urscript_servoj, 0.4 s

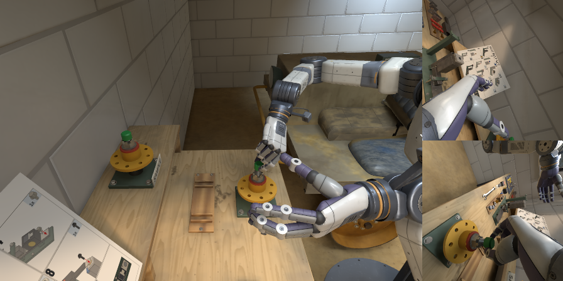R joints 75 52 -76 116 81 -49 -46, 533 -93 164, 54 5 -84, -13 99 -2, 12, tips 15 28 124, 15 66 125, 7 45 63, -10 43 56, -22 42 51. L joints 24 24 -15 137 -12 -71 134, 566 208 370, 86 -49 15, -51 -85 15, 96, tips 15 12 123, 21 -106 124, 4 -106 125, -13 -107 122, -28 -104 102. Torso joints 665. Base. Camera 647 511 658, 4 -83 -56, -100 -2 -4
servoj([1.3064, 0.9000, -1.3337, 2.0195, 1.4077, -0.8470, -0.8069]) # right
rq_move(223) # right
set_thumb([0.015, 0.028, 0.124]) # right
set_index([0.015, 0.066, 0.125]) # right
set_middle([0.007, 0.045, 0.063]) # right
set_ring([-0.010, 0.043, 0.056]) # right
set_little([-0.022, 0.042, 0.051]) # right
servoj([0.4213, 0.4178, -0.2666, 2.3958, -0.2091, -1.2386, 2.3365]) # left
rq_move(0) # left
set_thumb([0.015, 0.012, 0.123]) # left
set_index([0.021, -0.106, 0.124]) # left
set_middle([0.004, -0.106, 0.125]) # left
set_ring([-0.013, -0.107, 0.122]) # left
set_little([-0.028, -0.104, 0.102]) # left
set_torso([0.665])
set_base([0.000, 0.000, 0.0000])

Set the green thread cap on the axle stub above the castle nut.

servoj([1.2813, 0.9010, -1.3457, 2.0173, 1.3821, -0.8242, -0.8113]) # right
rq_move(255) # right
set_thumb([0.016, 0.041, 0.120]) # right
set_index([0.018, 0.053, 0.121]) # right
set_little([-0.021, 0.041, 0.051]) # right
set_base([0.000, 0.000, -0.0005])
